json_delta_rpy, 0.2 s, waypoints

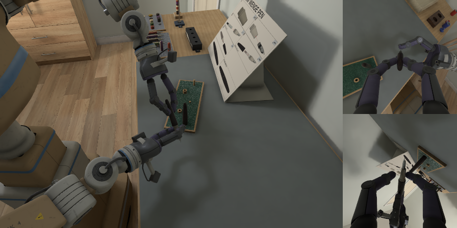R 579 -30 113, 67 72 -20, -64 42 -64, 21, tips 0 -17 145, 0 20 146. L 559 8 156, 37 -55 -75, -50 -80 34, 9, tips 0 14 146, 0 -12 147. Base. Camera 601 -396 560, -7 69 -72, 100 5 -5

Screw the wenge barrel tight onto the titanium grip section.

{"right": {"position": {"x": 0.0, "y": 0.3, "z": 0.2}, "grip": 0.25, "thumb": {"thumb_x": 0.0, "thumb_y": -6.2, "thumb_z": 0.9}, "index": {"index_x": 0.0, "index_y": 3.4, "index_z": 0.5}}, "left": {"position": {"x": 1.3, "y": -2.6, "z": -3.9}, "grip": 0.00, "thumb": {"thumb_x": 0.0, "thumb_y": -7.4, "thumb_z": -2.8}, "index": {"index_x": 0.0, "index_y": 9.4, "index_z": -3.4}}}
